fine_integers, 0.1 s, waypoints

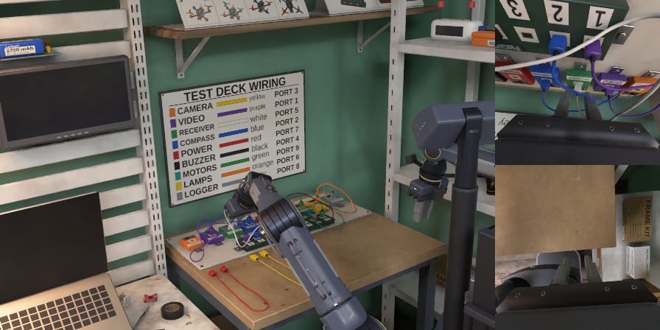R 288 -235 130, 21 0 -98, 0 -100 0, 27. L 730 134 68, 68 0 -73, -1 100 -2, 26. Base. Camera -767 988 821, 81 -49 -32, -53 -84 -5
28802,-23535,12995,-31228,-15,-3247,2700,72991,13390,6766,-221,23912,-138,2600,0,0,0

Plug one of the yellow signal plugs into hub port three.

28737,-23553,12974,-31229,-203,-3315,2700,71844,13339,11043,-3288,23677,-1234,2600,0,-3,0
